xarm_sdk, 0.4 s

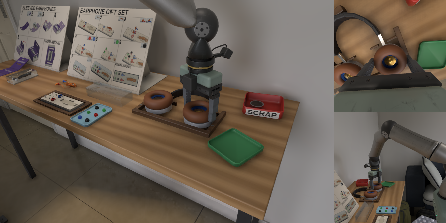R 523 -381 41, 0 0 -100, -37 -93 0, 89. Camera 29 -608 374, 70 48 -53, 53 -84 -6
arm.set_servo_cartesian([523.2, -380.6, 41.3, -179.9, 0.0, -21.6])
arm.set_gripper_position(685)

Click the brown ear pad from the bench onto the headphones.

arm.set_servo_cartesian([523.2, -380.6, 26.5, -179.9, 0.0, -21.6])
arm.set_gripper_position(608)
